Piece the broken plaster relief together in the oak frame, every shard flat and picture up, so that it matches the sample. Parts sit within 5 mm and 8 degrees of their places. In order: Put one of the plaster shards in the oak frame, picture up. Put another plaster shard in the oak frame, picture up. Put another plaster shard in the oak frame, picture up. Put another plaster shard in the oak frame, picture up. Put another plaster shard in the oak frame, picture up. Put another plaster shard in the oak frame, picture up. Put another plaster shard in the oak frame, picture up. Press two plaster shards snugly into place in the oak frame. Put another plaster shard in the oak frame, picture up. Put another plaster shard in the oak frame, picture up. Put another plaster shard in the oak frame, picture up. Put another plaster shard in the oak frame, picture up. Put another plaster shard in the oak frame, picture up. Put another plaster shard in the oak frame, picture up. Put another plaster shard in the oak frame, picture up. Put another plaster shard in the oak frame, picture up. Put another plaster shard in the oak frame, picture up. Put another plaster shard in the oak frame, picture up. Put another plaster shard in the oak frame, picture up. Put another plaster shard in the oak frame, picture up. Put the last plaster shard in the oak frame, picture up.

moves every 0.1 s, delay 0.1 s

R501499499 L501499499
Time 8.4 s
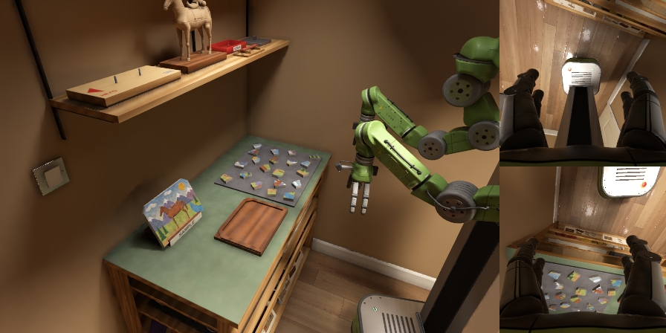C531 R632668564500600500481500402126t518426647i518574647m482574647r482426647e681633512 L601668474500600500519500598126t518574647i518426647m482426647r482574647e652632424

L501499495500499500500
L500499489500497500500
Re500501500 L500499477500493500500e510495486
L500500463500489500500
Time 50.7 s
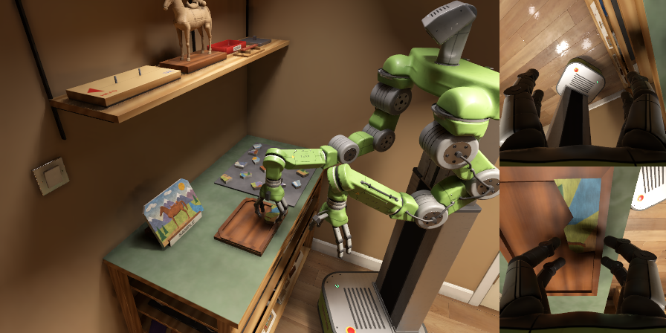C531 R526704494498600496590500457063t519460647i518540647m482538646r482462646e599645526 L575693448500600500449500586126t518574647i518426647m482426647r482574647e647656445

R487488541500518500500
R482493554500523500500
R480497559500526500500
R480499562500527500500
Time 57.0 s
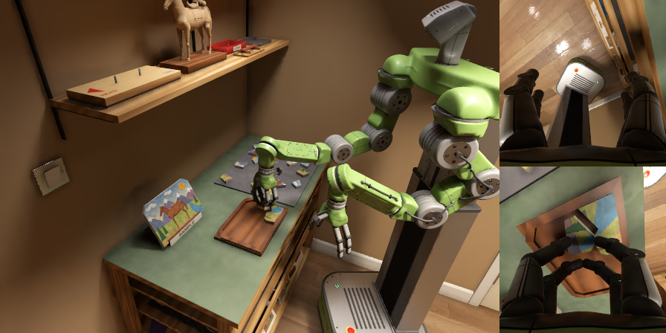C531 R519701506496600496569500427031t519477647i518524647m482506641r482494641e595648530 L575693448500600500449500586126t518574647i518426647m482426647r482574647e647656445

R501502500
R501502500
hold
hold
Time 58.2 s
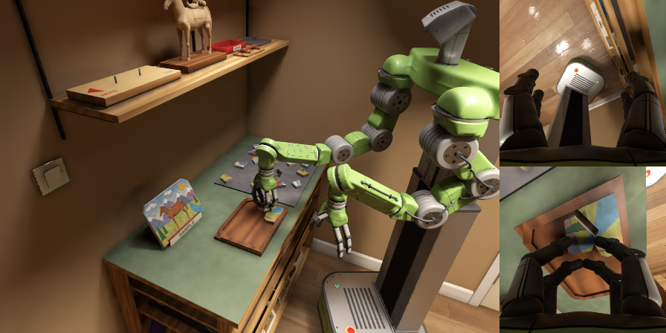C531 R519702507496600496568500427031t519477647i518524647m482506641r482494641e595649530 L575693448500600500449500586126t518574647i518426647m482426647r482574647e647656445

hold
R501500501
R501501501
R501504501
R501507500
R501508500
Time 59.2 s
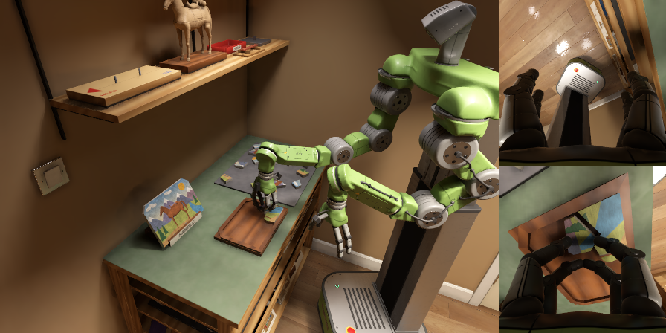C531 R520706507496600496568500427031t519477647i518524647m482506641r482494641e597651531 L575693448500600500449500586126t518574647i518426647m482426647r482574647e647656445

R504501500
hold
R502500500
hold
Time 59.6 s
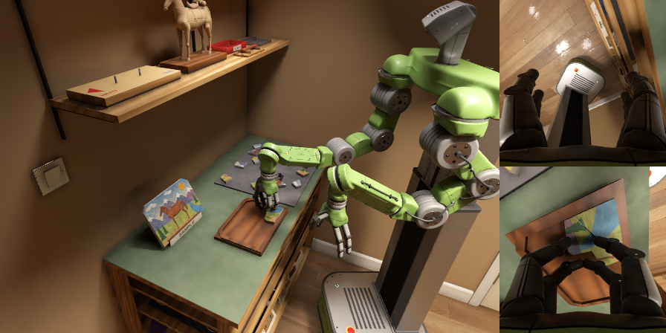C531 R522707507496600496569500427031t519477647i518524647m482506641r482494641e598652531 L575693448500600500449500586126t518574647i518426647m482426647r482574647e647656445

hold
Ri500472489m500493497r500507497
Rt500512495i500481493m500501500r500499500
R501498501t500498499i500498498m500517505r500483505
R501497501t500488500i500511500m500529506r500471506
R501495501t500486500i500513500m500528505r500472505
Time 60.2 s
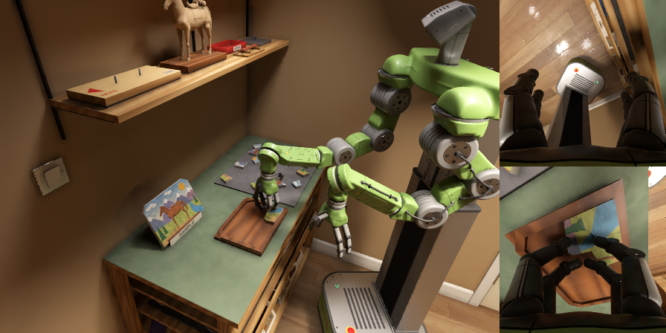C531 R522707507496600496568500427034t519475646i518524646m482518645r482482645e598652531 L575693448500600500449500586126t518574647i518426647m482426647r482574647e647656445

R501493501t500487501i500514501m500518502r500482502
R501489502t500495500i500506500
R503485507500499500500
R509485524500495500500t500501500
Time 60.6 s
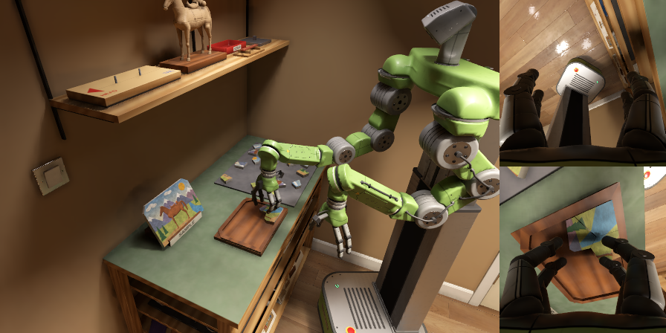C531 R522702508496600496569500428057t519463647i518536647m482536647r482464647e598650531 L575693448500600500449500586126t518574647i518426647m482426647r482574647e647656445

R516489542500492500500
R521494554500489500500
R522498560501488499500
R523500562501488499500
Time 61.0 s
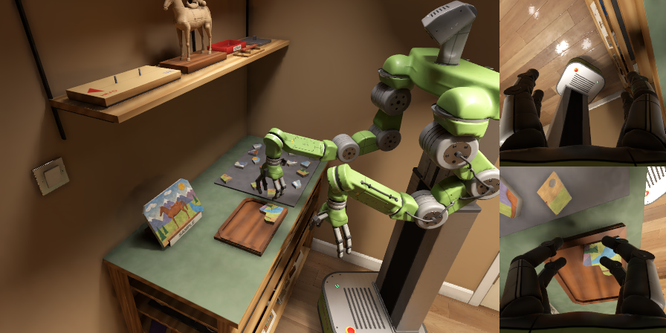C531 R529699529496600496579501438057t519464647i518536647m482536647r482464647e607651540 L575693448500600500449500586126t518574647i518426647m482426647r482574647e647656445

R523500562501487499500
R523500563501487499500
R522500562501488499500
R523500562501488499500e512492515 Le500501500
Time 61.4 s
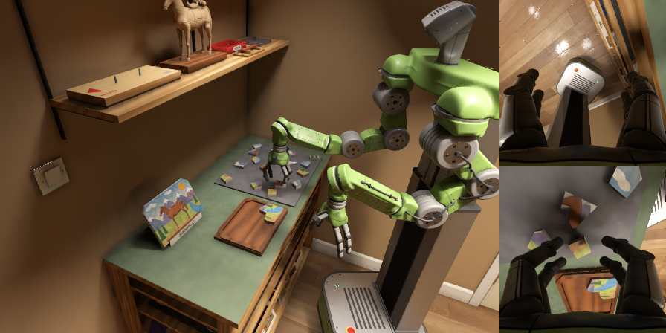C531 R538699556497600495589500454057t519464647i518536647m482536647r482464647e615651548 L575693448500600500449500586126t518574647i518426647m482426647r482574647e647656445

R523500562501487499500
R523500562501487500500
R523501562501487500500e503500516
R523500562501488500500
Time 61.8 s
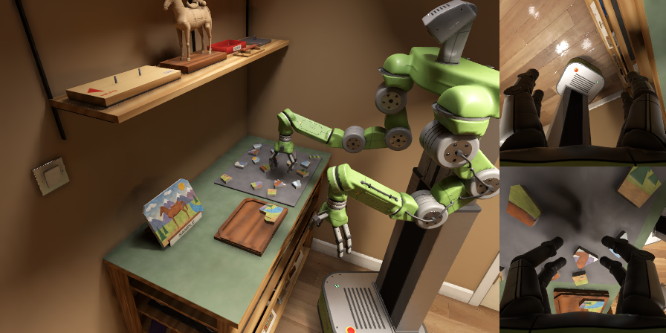C531 R547699582498600495596500471057t519464647i518536647m482536647r482464647e618648554 L575693448500600500449500586126t518574647i518426647m482426647r482574647e647657445

R522499562501488499500
R522499562501487499500
R523499562501487500500
R523499562501488500500
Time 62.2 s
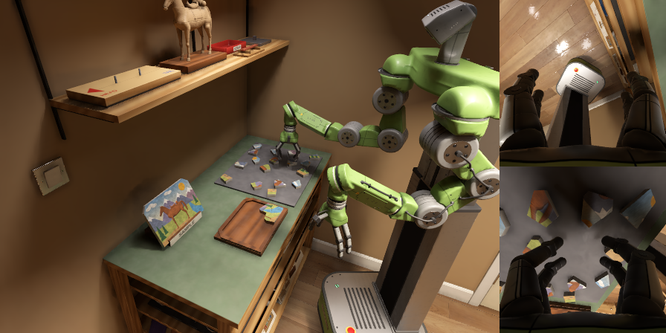C531 R556699608499600494599500489057t519464647i518536647m482536647r482464647e617645564 L575693448500600500449500586126t518574647i518426647m482426647r482574647e647657445

R523500560501488500500
R520501554501489500500
R517504545501491500500
R512510531502494500500
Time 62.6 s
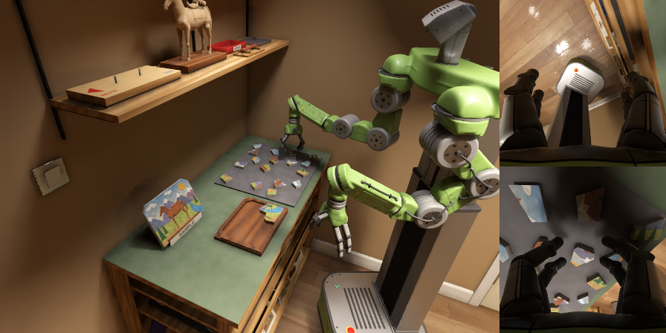C531 R564700631500600494600500505057t519464647i518536647m482536647r482464647e614642577 L575693448500600500449500586126t518574647i518426647m482426647r482574647e647657445

R507514518502496500500
R503512507501498500500
R501507502
R501505500
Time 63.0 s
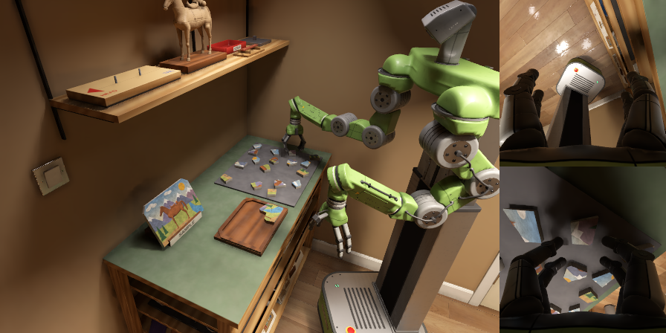C531 R566705637501600495600500508057t519464647i518536647m482536647r482464647e614643580 L575693448500600500449500586126t518574647i518426647m482426647r482574647e647657445

R501503499
R501502499
hold
hold
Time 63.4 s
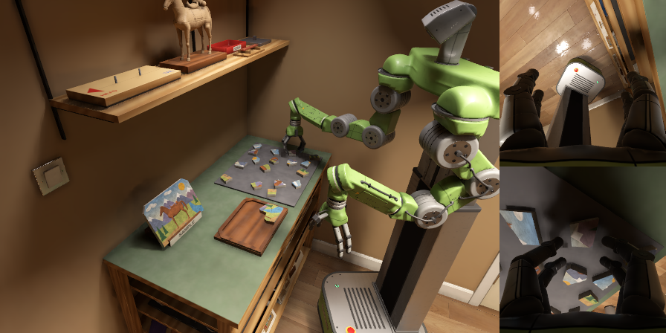C531 R566707637501600495600500508057t519464647i518536647m482536647r482464647e614644579 L575693448500600500449500586126t518574647i518426647m482426647r482574647e647657445

hold
hold
hold
R501499498
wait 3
R502503499t500506500i500494500m500494500r500506500
R503507499t500511500i500489500m500489500r500511500
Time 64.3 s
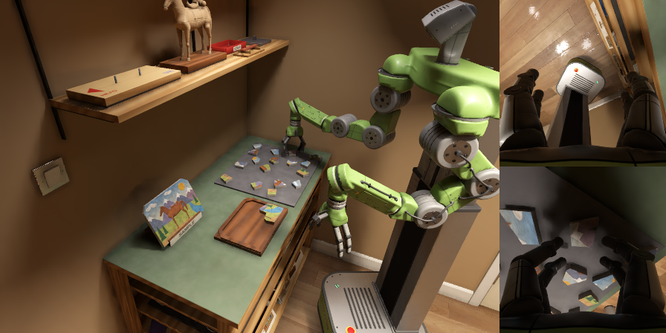C531 R566707636501600495600500508056t519464647i518536647m482536647r482464647e614644579 L575693448500600500449500586126t518574647i518426647m482426647r482574647e647657445

R503508499500499500500t500512500i500488500m500488500r500512500
R502506499t500512500i500488500m500488500r500512500
Rt500512500i500488500m500487500r500513500
Rt500503499i500496499m500496499r500504499
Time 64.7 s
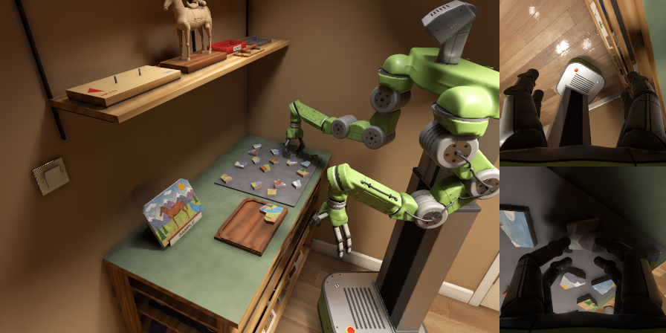C531 R567710636501600495600500509030t519477647i518523647m482523647r482477647e614645579 L575693448500600500449500586126t518574647i518426647m482426647r482574647e647657445

Rt500508498i500489497m500489497r500511497
R501501499t500509497i500487496m500490496r500510496
Rt500510497i500486496m500489496r500511496
Rt500511496i500485495m500492497r500508497
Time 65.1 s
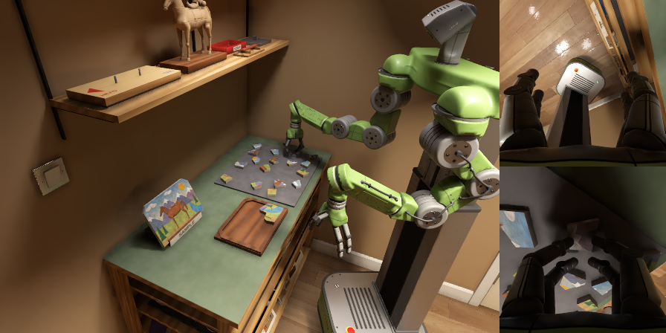C531 R567710636500600495600500509025t519480647i518521647m482512644r482488644e614645579 L575693448500600500449500586126t518574647i518426647m482426647r482574647e647657445

Rt500512496i500483494m500495498r500505498
Ri500482494m500496499r500504499
R501499499t500513495i500481493m500496498r500505498
R501493499t500514495i500479493m500495498r500505498
R500484497t500515494i500478492m500493497r500506497
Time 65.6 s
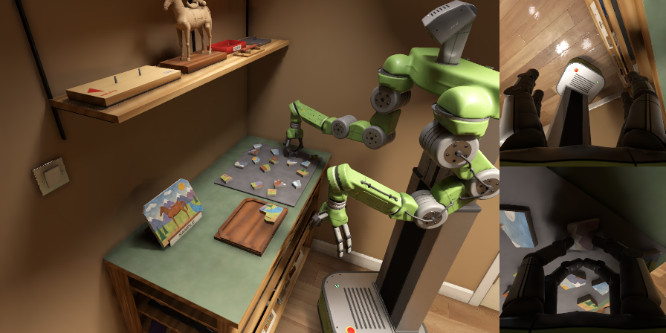C531 R567710636501600495600500509025t519480647i518521647m482507642r482494642e614645579 L575693448500600500449500586126t518574647i518426647m482426647r482574647e647657445

R495474486500503500500t500516494i500477491m500492497r500507497
R488470471500505500500t500517493i500476490m500492496r500508496
R481479455500507500500t500518493i500474489m500491495r500510495
R476492445500509500500t500519492i500473488m500490494
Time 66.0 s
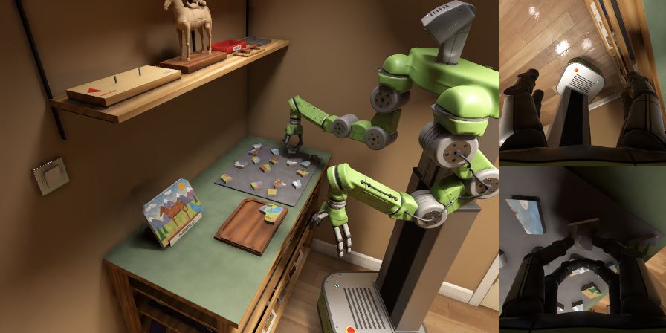C531 R563700628500600496600500504025t518480647i518521647m482506642r482494642e615643572 L575693448500600500449500586126t518574647i518426647m482426647r482574647e647657445

R474499440499510500500t500520492i500472487m500489494r500512494
R474500440499510500500e500506475
R474500440499509500500e500505477
R474500440499509500500e498505479
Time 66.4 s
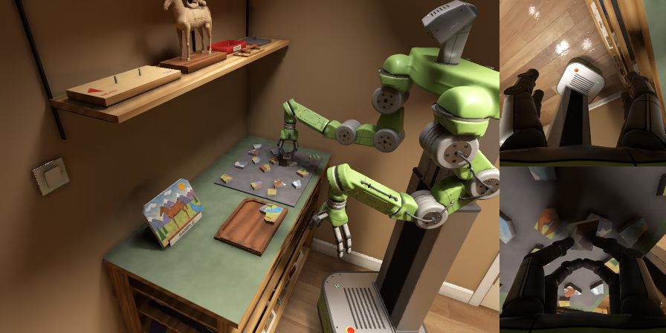C531 R552699604500600496600500490025t518481647i518521647m482505641r482494642e615646561 L575693448500600500449500586126t518574647i518426647m482426647r482574647e647657445

R474499440499510500500e496505481
R474499440499510501500
R474499440499510501500
R474499440499510500500
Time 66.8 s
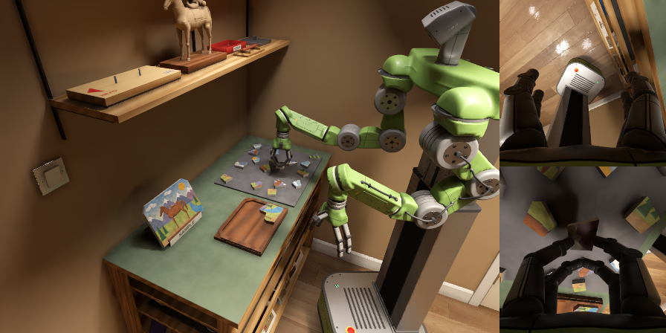C531 R541699578499600496597500476025t518481647i518521647m482505641r482494642e613648554 L575693448500600500449500586126t518574647i518426647m482426647r482574647e647657445

R474499440499510500500
R474500440499510501500
R475499441499510501500
R475499441499509501500
